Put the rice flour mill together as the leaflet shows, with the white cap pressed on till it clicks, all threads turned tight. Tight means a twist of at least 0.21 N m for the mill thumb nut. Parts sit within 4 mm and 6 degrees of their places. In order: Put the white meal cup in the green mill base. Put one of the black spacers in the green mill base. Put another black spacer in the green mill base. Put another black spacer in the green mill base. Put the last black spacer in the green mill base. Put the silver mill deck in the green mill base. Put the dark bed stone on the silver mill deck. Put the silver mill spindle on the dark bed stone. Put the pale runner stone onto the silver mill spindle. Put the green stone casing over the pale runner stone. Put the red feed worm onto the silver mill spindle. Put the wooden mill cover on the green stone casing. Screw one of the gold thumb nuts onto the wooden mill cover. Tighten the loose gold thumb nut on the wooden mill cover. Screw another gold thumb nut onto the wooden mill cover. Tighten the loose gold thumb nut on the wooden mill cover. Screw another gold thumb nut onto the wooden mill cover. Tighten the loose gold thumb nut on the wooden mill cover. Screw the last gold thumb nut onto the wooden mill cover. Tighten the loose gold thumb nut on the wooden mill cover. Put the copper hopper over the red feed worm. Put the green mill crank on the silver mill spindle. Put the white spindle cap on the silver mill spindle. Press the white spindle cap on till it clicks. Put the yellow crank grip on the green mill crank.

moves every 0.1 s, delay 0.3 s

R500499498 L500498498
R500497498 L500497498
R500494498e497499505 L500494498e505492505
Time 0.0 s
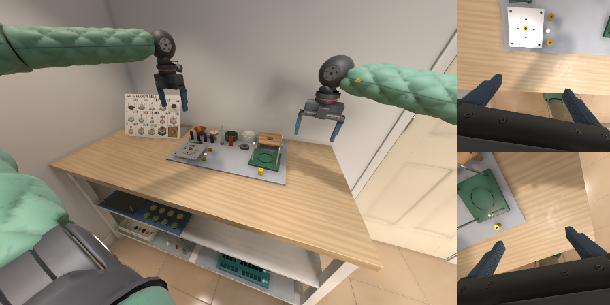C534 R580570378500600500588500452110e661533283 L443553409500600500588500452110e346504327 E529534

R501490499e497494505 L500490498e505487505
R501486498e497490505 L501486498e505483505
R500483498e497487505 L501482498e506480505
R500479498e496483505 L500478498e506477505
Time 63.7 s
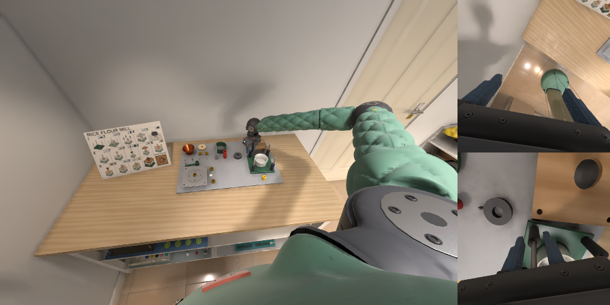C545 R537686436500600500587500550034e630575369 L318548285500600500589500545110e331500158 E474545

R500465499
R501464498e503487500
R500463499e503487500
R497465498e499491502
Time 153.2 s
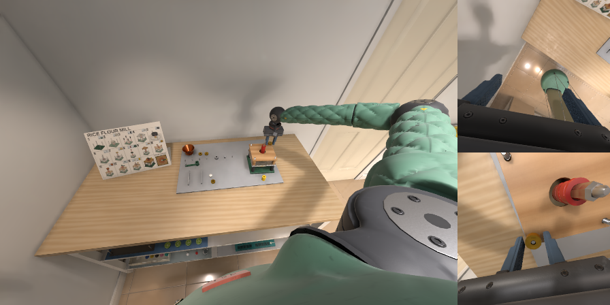C545 R568668438500600500403500477035e650566353 L318549285500600500589500545110e330500158 E474545

R500498499500448500500
R501498499500449500500
R500498499500447500500
R500498499500447500500e495499505
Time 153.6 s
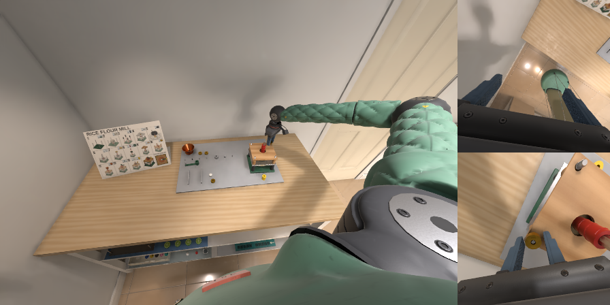C545 R568667438500600500446500416035e650564354 L318547285500600500589500545110e330500158 E474545

R500499499500449500500
R500499499500448500500
R500499499500449500500
R500498499500448501500
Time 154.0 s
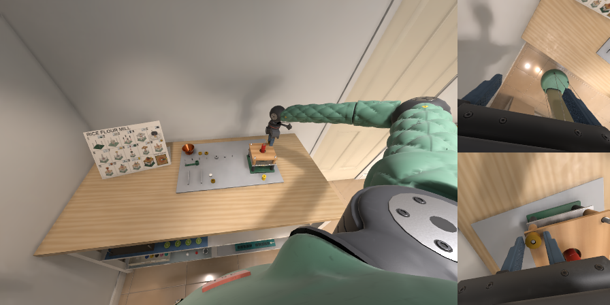C545 R568667438500600500523500403035e650564354 L318547285500600500589500545110e330500158 E474545

R501498499500448501500e495499505
R501499499501449500500
R500498499501448500500
R500499498500448500500
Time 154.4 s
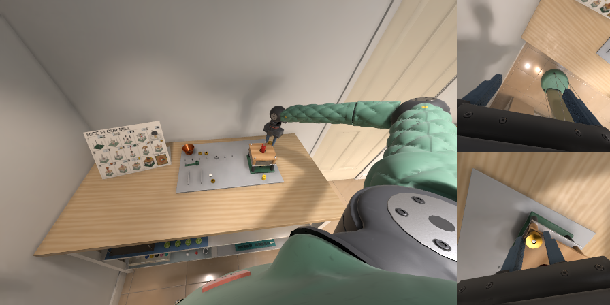C545 R568667438499600500585500447035e650564354 L318548285500600500589500545110e330500158 E474545

R500498499500449500500
R500498499500460500500e494500506
R500499499500481500500
hold
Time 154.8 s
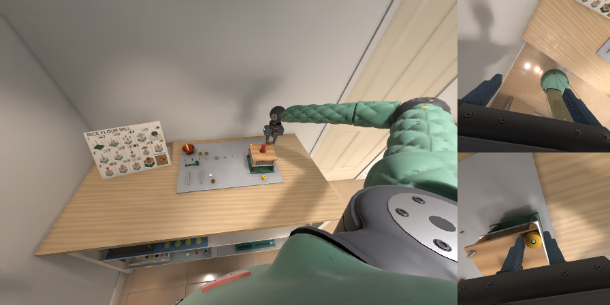C545 R568667438499600500597501523035e650565354 L318548285500600500589500545110e330500158 E474545

hold
R500498499500500500465
hold
hold
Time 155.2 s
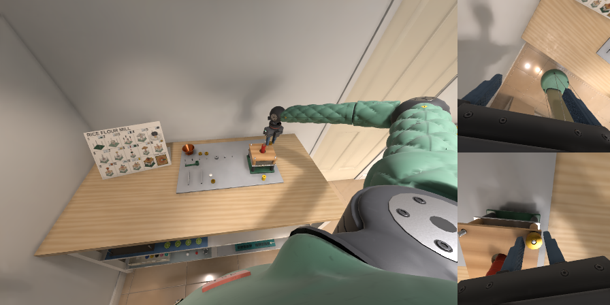C545 R568668438499600500592501539035e650564354 L318548285500600500589500545110e330500158 E474545

hold
R500498498
hold
R500498498500513500500
R500498498500535500500
R500498498500550500500
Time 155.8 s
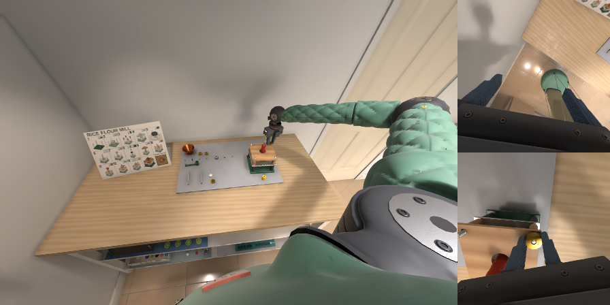C545 R568668438499600500592501539027e650564354 L318548285500600500589500545110e330500158 E474545

R500498498500555500500e494501506
R500498498500556500500
R500498498500555500500
R500498498500555500500
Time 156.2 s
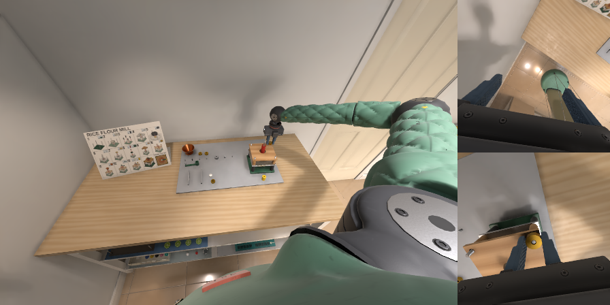C545 R568668438499600500599501485027e650564353 L318548285500600500589500545110e330500158 E474545

R500498498500554500500e494502506
R500498498499555500500
R500498498499556500500
R500498498500555500500
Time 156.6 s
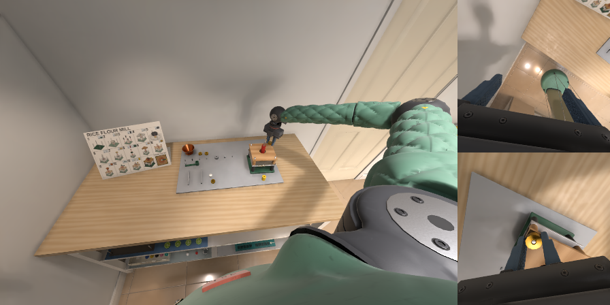C545 R568668438500600501555501417027e650565353 L318548285500600500589500545110e330500158 E474545

R500498498500555500500e495501505
R500498498500555500500
R500498498500554500500
R500498498500554500500
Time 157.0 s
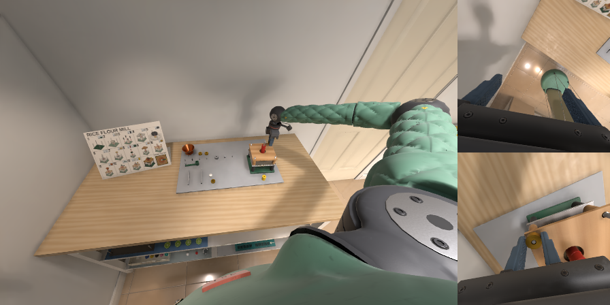C545 R568668438500600500474500403027e650565353 L318548285500600500589500545110e330500158 E474545

R500498498500554500500e494501506
R500498498500555500500
R500498498499555500500
R500498498499555500500
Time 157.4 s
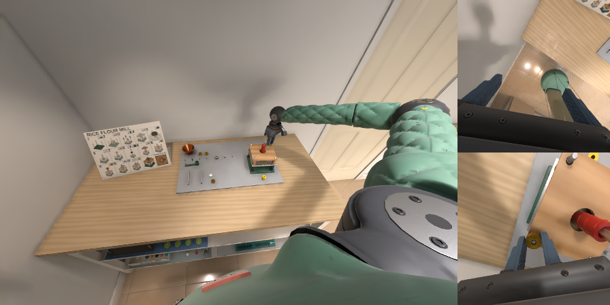C545 R568668438500600500411500454027e651565353 L318548285500600500589500545110e330500158 E474545

R500498499500556500500e494501506
R500498499500555500500
R500498499500555500500
R500498499500556500500
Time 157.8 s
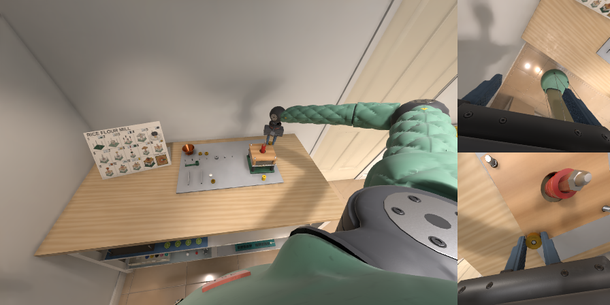C545 R568668438500600500406500535027e650566353 L318548285500600500589500545110e330500158 E474545

R500498499500556500500
R500498499500555500500e494502506
R500498499500555500500
R500498499500542500500
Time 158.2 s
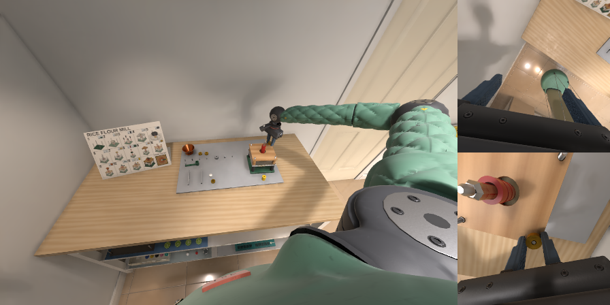C545 R568668438500600500462500593027e651567353 L318548285500600500589500545110e330500158 E474545

R500498498500520500500
hold
hold
R500498498500500500510
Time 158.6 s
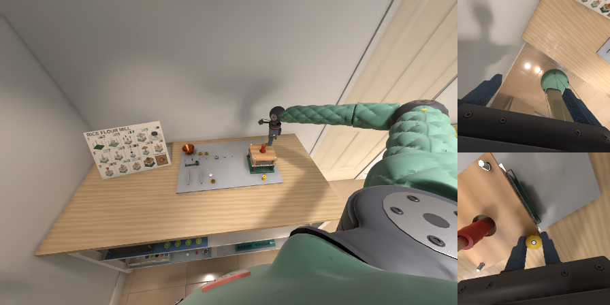C545 R568668438500600500530500595027e651566353 L318548285500600500589500545110e330500158 E474545

R500498498500500500508
hold
hold
R501499499500496500500
R501499499500478500500
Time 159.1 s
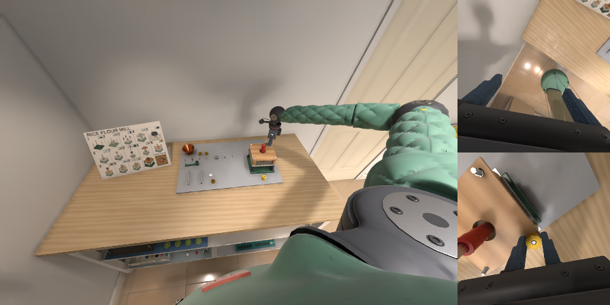C545 R568668438500600500532500595036e651566353 L318548285500600500589500545110e330500158 E474545

R500499499500459500500e494500506
R500499499500450500500
R500498499500448500500
R500498499500448500500
